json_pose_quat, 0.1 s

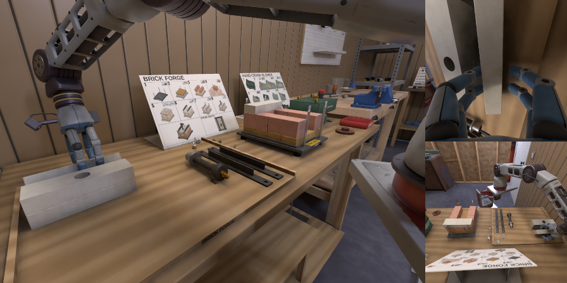R 935 -35 878, -35 19 -92, 81 -43 -40, 44, tips 18 -30 147, 18 30 146, -18 30 147, -18 -30 147. Base. Camera 501 288 1096, 30 -89 -34, -95 -32 -1
{"arm": {"position": [0.935, -0.035, 0.878], "rotation": [0.176, -0.840, -0.503, 0.105], "gripper": 0.044, "thumb": [0.018, -0.030, 0.147], "index": [0.018, 0.030, 0.146], "middle": [-0.018, 0.030, 0.147], "ring": [-0.018, -0.030, 0.147]}, "base": [0.000, 0.000, 0.000]}

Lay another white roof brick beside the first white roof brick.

{"arm": {"position": [0.940, -0.037, 0.878], "rotation": [0.167, -0.841, -0.505, 0.097], "gripper": 0.045, "index": [0.018, 0.031, 0.146], "ring": [-0.018, -0.029, 0.147]}}
